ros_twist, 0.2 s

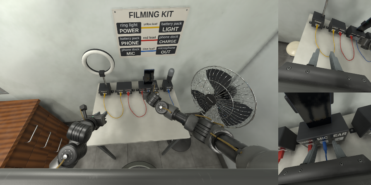R 668 -75 39, 77 6 -64, 8 -100 0, 50. L 433 218 137, 74 -11 -66, -1 -99 15, 34. Base. Head 0 52. Camera 125 0 740, 61 0 -79, 0 -100 0

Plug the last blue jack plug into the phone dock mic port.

right_twist: {linear: {x: -0.009, y: 0.001, z: 0.009}, angular: {x: 0.00, y: 0.00, z: 0.00}}
right_gripper: {position: 0.050}
left_twist: {linear: {x: 0.000, y: 0.000, z: 0.000}, angular: {x: 0.00, y: 0.00, z: 0.00}}
left_gripper: {position: 0.034}
cmd_vel: {linear: {x: 0.000, y: 0.000}, angular: {z: 0.00}}
head: {pan: 0.00, tilt: 0.00}
